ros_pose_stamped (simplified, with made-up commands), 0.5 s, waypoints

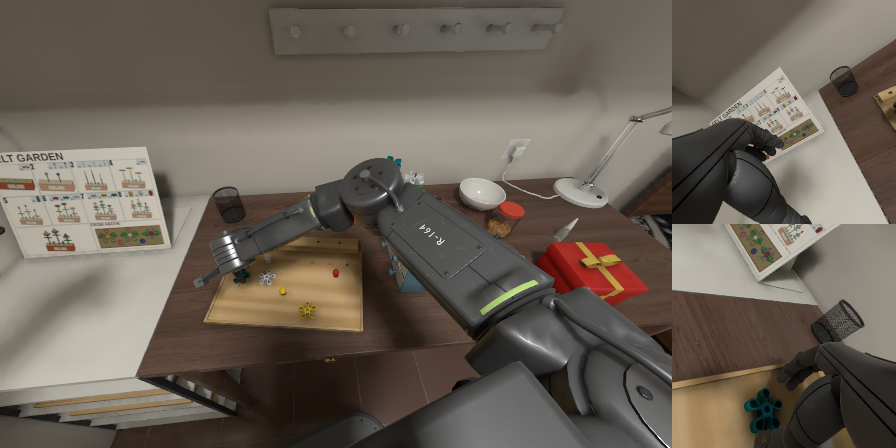R 556 90 47, 0 0 -100, 97 23 0, 50, tips 13 8 105, 20 70 105, 5 71 105, -8 34 56, -18 33 50. L 458 337 353, 0 0 -100, -100 0 0, 81, tips 13 10 103, 18 -89 104, 3 -90 105, -11 -90 102, -24 -88 86. Base. Head -21 46. Camera 129 -26 597, 65 -25 -72, -35 -93 0
right_pose: {position: {x: 0.5558, y: 0.0903, z: 0.0469}, orientation: {x: -0.622, y: -0.783, z: 0.002, w: 0.001}}
right_gripper: {position: 0.0502}
right_thumb: {thumb_x: 0.0126, thumb_y: 0.0079, thumb_z: 0.1045}
right_index: {index_x: 0.0200, index_y: 0.0704, index_z: 0.1054}
right_middle: {middle_x: 0.0053, middle_y: 0.0710, middle_z: 0.1053}
right_ring: {ring_x: -0.0081, ring_y: 0.0337, ring_z: 0.0560}
right_little: {little_x: -0.0175, little_y: 0.0325, little_z: 0.0500}
left_pose: {position: {x: 0.4585, y: 0.3370, z: 0.3525}, orientation: {x: 0.707, y: -0.707, z: 0.000, w: 0.002}}
left_gripper: {position: 0.0806}
left_thumb: {thumb_x: 0.0126, thumb_y: 0.0104, thumb_z: 0.1033}
left_index: {index_x: 0.0177, index_y: -0.0891, index_z: 0.1042}
left_middle: {middle_x: 0.0034, middle_y: -0.0895, middle_z: 0.1052}
left_ring: {ring_x: -0.0105, ring_y: -0.0901, ring_z: 0.1021}
left_little: {little_x: -0.0237, little_y: -0.0879, little_z: 0.0857}
base: {forward: 0.0000, left: 0.0000, turn_left: 0.000}
head: {pan: -0.363, tilt: 0.800}

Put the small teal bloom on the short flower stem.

right_pose: {position: {x: 0.5584, y: 0.0881, z: 0.0219}, orientation: {x: -0.627, y: -0.779, z: 0.002, w: 0.000}}
right_gripper: {position: 0.0504}
right_thumb: {thumb_x: 0.0129, thumb_y: 0.0076, thumb_z: 0.1048}
right_index: {index_x: 0.0200, index_y: 0.0706, index_z: 0.1054}
right_middle: {middle_x: 0.0052, middle_y: 0.0711, middle_z: 0.1051}
right_ring: {ring_x: -0.0081, ring_y: 0.0336, ring_z: 0.0560}
right_little: {little_x: -0.0173, little_y: 0.0325, little_z: 0.0501}
left_pose: {position: {x: 0.4587, y: 0.3367, z: 0.3528}, orientation: {x: 0.707, y: -0.707, z: 0.000, w: 0.001}}
base: {forward: 0.0002, left: 0.0000, turn_left: 0.000}
